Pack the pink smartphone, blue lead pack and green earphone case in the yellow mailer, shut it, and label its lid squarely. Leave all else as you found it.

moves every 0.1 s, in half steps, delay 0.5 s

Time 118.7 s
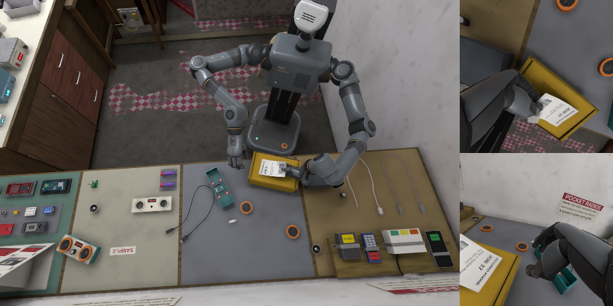C568 R506737335528588463467472410040t517519623i526575624m506575624r485575621e454714453 L557745326424553539452415523000t517460623i524449625m506447624r487452621e644726368

R580518480487494508500
R586518477485492507500e527538443 L500500500
R581516481487492508500
R565514484488494506500
R541518490492496504500
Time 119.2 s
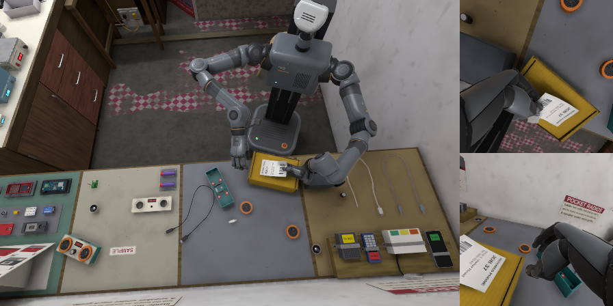C568 R511737333527588460469469410040t517519623i526575624m506575624r485575621e455716450 L558745326423553536452415521000t517460623i524449625m506447624r487452621e645726369

R522524496496498502500
R508526498
R503528499
R500524500
R500520500
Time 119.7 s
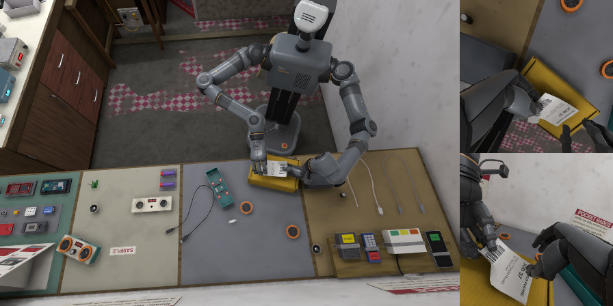C568 R532742328524584452478457413040t517519623i526575624m506575624r485575621e462726437 L558745326423553537452415521000t517460623i524449625m506447624r487452621e645726369

hold
hold
R499510497t498496501 L501502498t502487495i499511496m500503499
Rt498495501
hold
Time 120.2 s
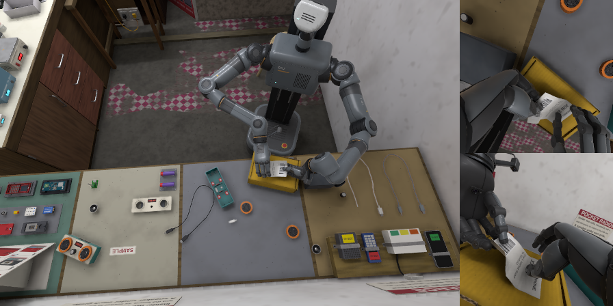C568 R535748327524584451479455413039t517520623i526575624m506575624r485575621e464731435 L558745326423553537452415521000t517460623i524448625m506448624r487452621e645726369

Rt498494501
Rt498493501 L499502497
Rt497492501
L498502496
Rt497491500
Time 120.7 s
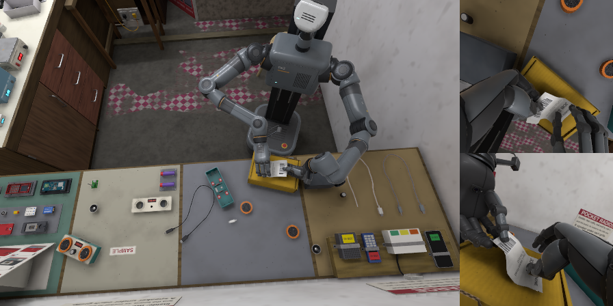C568 R535749328524584451479455413037t518522623i526575624m506575624r485575621e464732436 L558745326423553536452415521000t517460623i524448625m506448624r487452621e645726369

R498512496
Rt498490500
R497512498 Lt501493498i500506498m500501499
Rt497490501 L497500498t501500500i500501500m500501500
Rt497489501 Lt500501500i500499500m500499500r500499500
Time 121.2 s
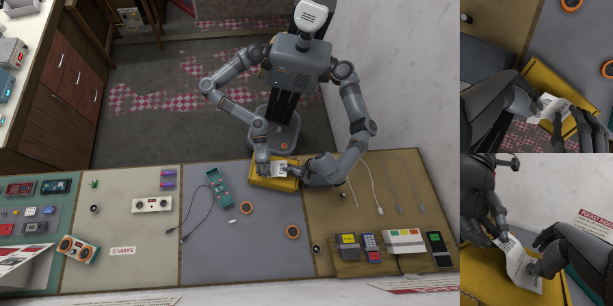C568 R535749328524584451479455413037t517522623i526575624m506575624r485575621e464732435 L558745326423553537452415521000t517460623i524448625m506448624r487452621e645726369

Lt500502500i500498500m500498500r500498500
Rt497488501 Lt500502500i500495501m500497500r500497500
Lt500502499i500498499m500497500r500496500
Rt497488501 Lt500508500i501485499m500491500r499488500
Rt497487501 Lt500510500i502482498m500490500r499484500
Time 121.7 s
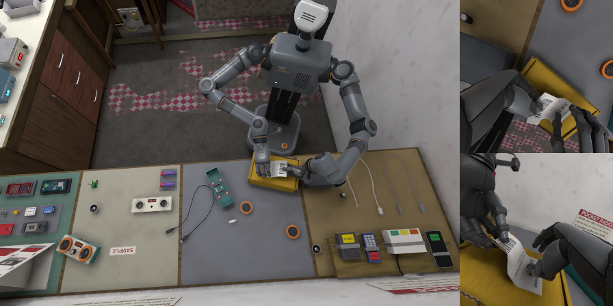C568 R535749328524584450479455413038t517521623i526575624m506575624r485575621e464732435 L558745326423553537452415521000t517461623i524448625m506447624r487452621e645726369

Lt500508500i501485500m500491500
Lt500503500i500495500
Rt496486500
Li500502500
hold
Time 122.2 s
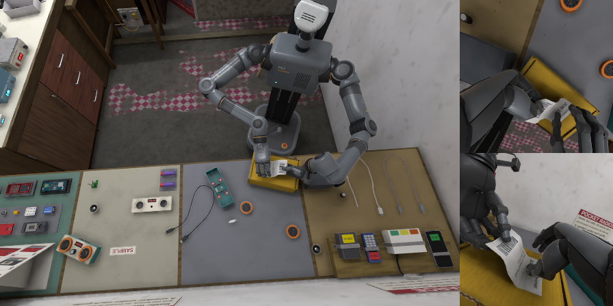C568 R535748328524584450479454413038t517520623i526575624m506575624r485575621e464732435 L558745326423553536452415522004t517465623i524446625m506443624r487447621e645726369

Rt496486500
L497500501
Rt496485500 L496498499
L496496499
L497496501
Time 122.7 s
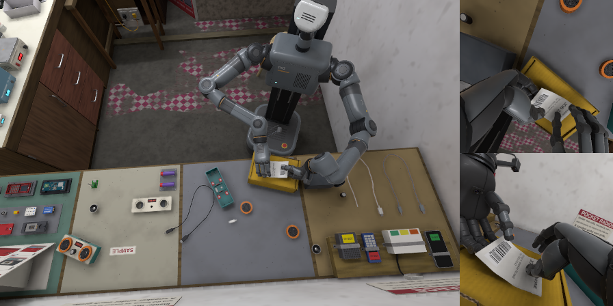C568 R535748327524583450479454413039t517520624i526575624m506575624r485575621e464732435 L558745326423553537452415522022t517473623i525433624m506434624r486434621e645726369

Rt496485500 L500496500
L504498498
Rt496484500 L505500496
L508500496
L511500495
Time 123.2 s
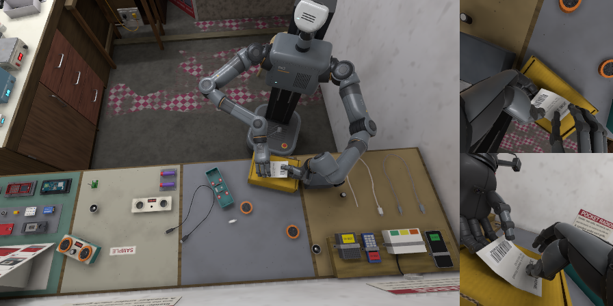C568 R535748327524583450479454413039t517520623i526575624m506575624r485575621e464732435 L557744326423553537452415522022t517473623i525434624m506434624r486434621e644726369

L512500496
L512498496
L512498496
Rt495483500 L513500495
L513500495
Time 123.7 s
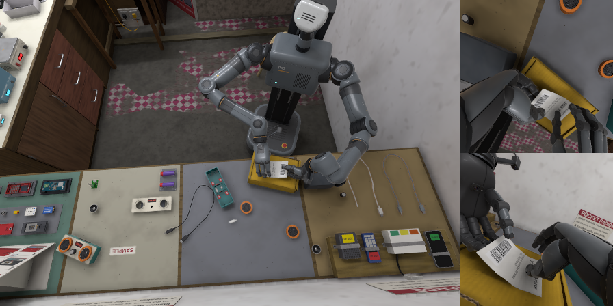C568 R535748327524583450479454414039t517519623i526575624m506575624r485575621e464732435 L558743326423553537452415522022t517473623i525434624m506434624r486434621e645726369

L516498494
L522496493
L525496493
L523496491
L516498494
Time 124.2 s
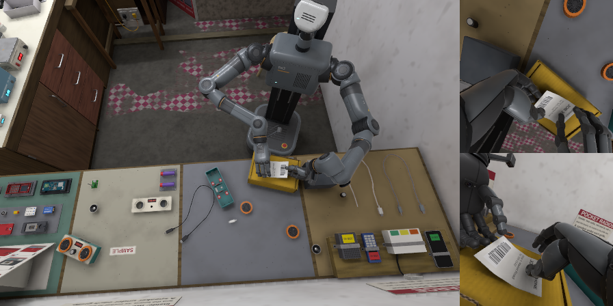C568 R535748327524583450479454414039t517519624i526575624m506575624r485575621e464732435 L562743325423553537452415522022t517473623i525434624m506434624r486434621e648725369

hold
hold
hold
R497502501 L507494500500496500500t500506500i501494500m500493500r499494500
R501490498 L519488501500492500500t500512500i501488500m500488500r499490500
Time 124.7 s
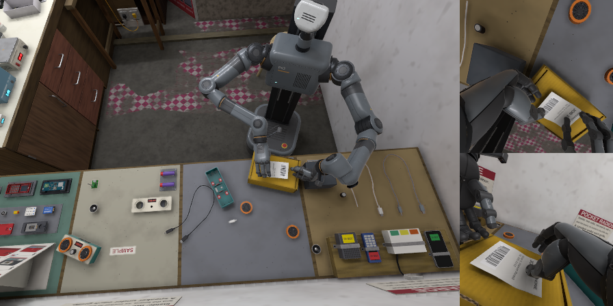C568 R535748327524583450479454414039t517519624i526575624m506575624r485575621e464732435 L568742324423553536452415522022t517473623i525434624m506434624r486434621e651725370

R518480495e507486483 L536480501500488500500t500517500i502484500m500485500r499484500
R532478493t499493499e514488473 L548472501500484500500t500519500i502482500m500484500r499487500
R538490490t502507500e519500472 L558468501500480500500t500517500i501485500m500484500r498483500e554478517
R535512492t504513500e519512476 L559466502500480500500t500511500i501490500e555472523
R521522495t504513500 L557466502502482501500
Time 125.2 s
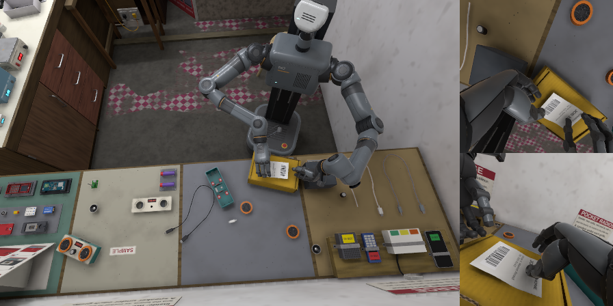C568 R535748327524584451479455413042t516516624i526575624m506575624r485575621e464732435 L569741323423553536451415521024t517473623i525433624m506433624r486433621e652725371

R509524497 L555466504502482501500
R501516498t501504500 L554466503500482500500
R502506501t500502500 L551468504500482500500
R504494498 L539478503500486500500
R511484495 L527486499501490498500
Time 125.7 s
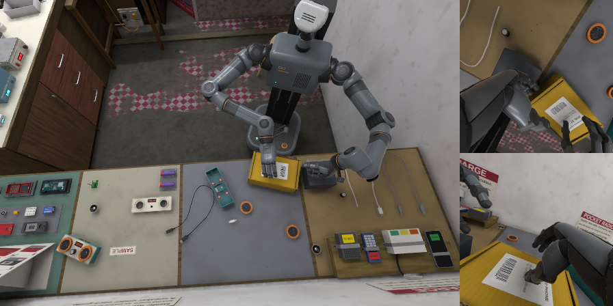C568 R542746325523584451479455413049t514510624i526575624m506575624r485575621e468731429 L582734323418553523449415514071t517497624i528409625m506410624r484410622e664720375

R525476493t500499500
R538478490 L503496499
R540496491
R532516493e521506480 L500500500
R518524495e511506491
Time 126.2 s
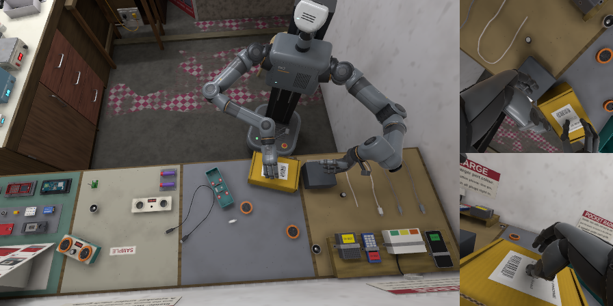C568 R544748325523584451479455413039t517519623i526575624m506575624r485575621e469732428 L596725324415553509448415505075t517499624i528408625m506408624r483407621e674716382

R507522497
R502514501 L497500501
R500506500
hold
hold
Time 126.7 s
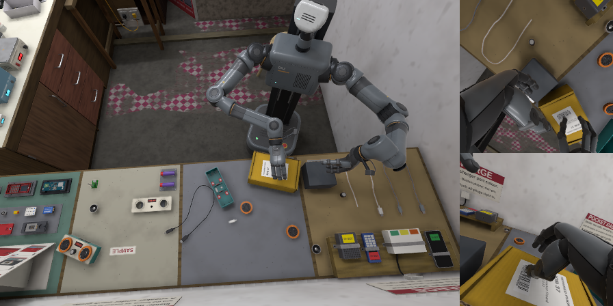C568 R553746323523584451479455413040t517518623i526575624m506575624r485575621e475732422 L598724324416553508447415503075t517499624i528408625m506408624r483407621e675715382

hold
Rt499497501
R501504498 L503500499
hold
hold
Rt499496500
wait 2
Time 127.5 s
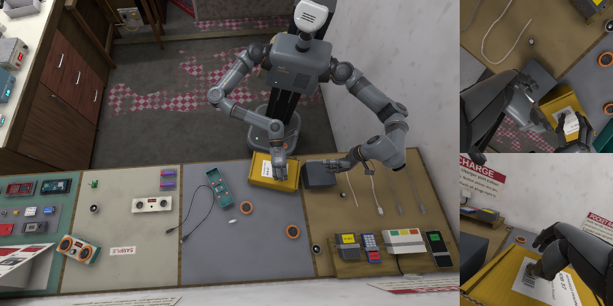C568 R554748323523584451479455413039t517520623i526575624m506575624r485575621e476733422 L597724324416553508447415504075t517499624i528408625m506408624r483407621e675716382

R498492499t500490500i500505500m500505500r500505500
R494476501t500482500i501511500m500511500r499511500
R482448509t500479499i501516500m500516500r499514500
R465432519501502498500t500488500i501513500m500513500r499513500 L499500502
R442436535505504496500t500496500e458458537
R422450546509504494500e446456557
R412458551511504495500
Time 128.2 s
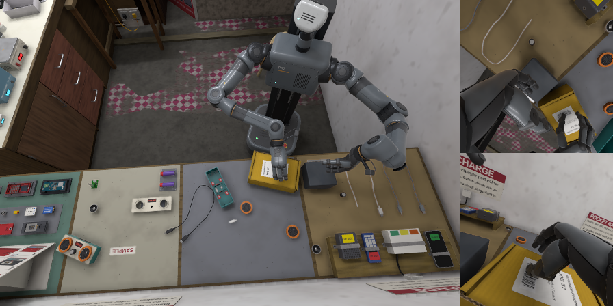C568 R554748323523584451479455413042t516517624i526576624m506576624r485576621e476733422 L597724324416553508447415504075t517499624i528408625m506408624r483407621e675716382

R409460551512506494500
R412460551512506494500
R413462549511504495500e461450585
R419464547509504494500
R427466542508504496500
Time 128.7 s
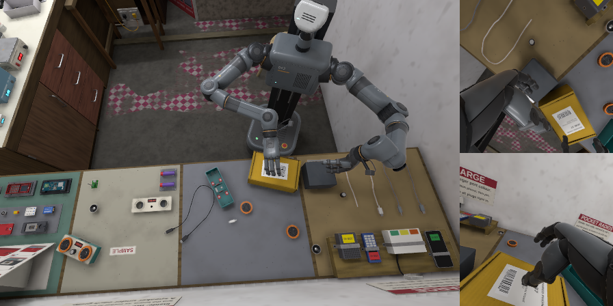C568 R542733329525585453476458412076t516500624i528592625m506592625r483592621e467724429 L598724324416553508447415503075t517499624i528408625m506408624r483407621e675715382

R445476530507504497500
R469486517504502498500 L503500499
R485494507
hold
hold
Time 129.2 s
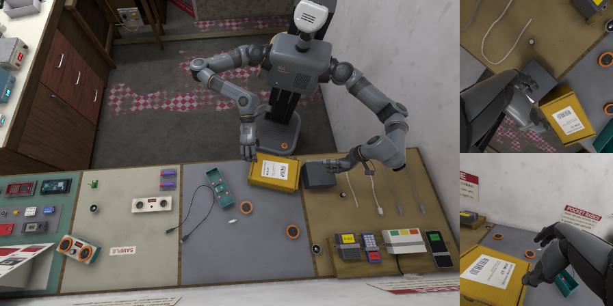C568 R517723342528587460470469410075t517500624i528592625m506593624r483592621e455713452 L597724324416553508447415504075t517499624i528408625m506408624r483407621e675716382

hold
hold
R499500502 L497500501
hold
hold
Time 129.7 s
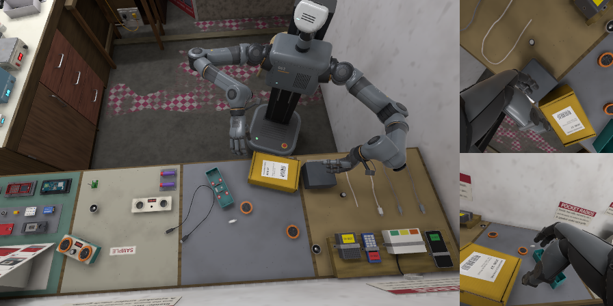C568 R509719347529588462468472410075t517500624i528592625m506593624r483592621e453708461 L598724324416553508447415503075t517499624i528408625m506408624r483407621e675716382

hold
hold
hold
hold
hold
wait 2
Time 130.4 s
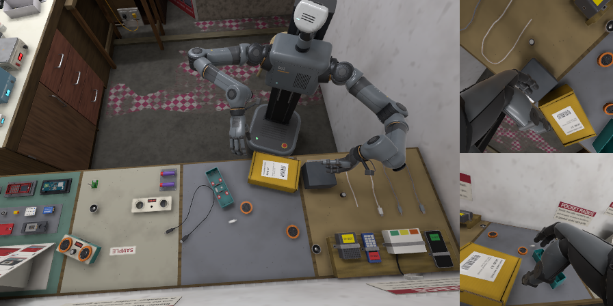C568 R509719347529588462468472410075t517500624i528592625m506593624r483592621e453708461 L597724324416553508447415503075t517499624i528408625m506408624r483407621e675716382

hold
hold
hold
hold
hold
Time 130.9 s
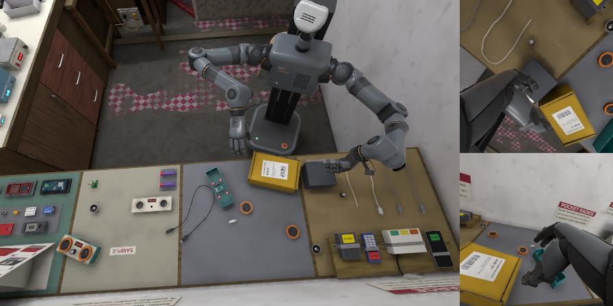C568 R509719347529588462468472410075t517500624i528592625m506593624r483592621e453708461 L597724324416553508447415503075t517499624i528408625m506408624r483407621e675716382

done
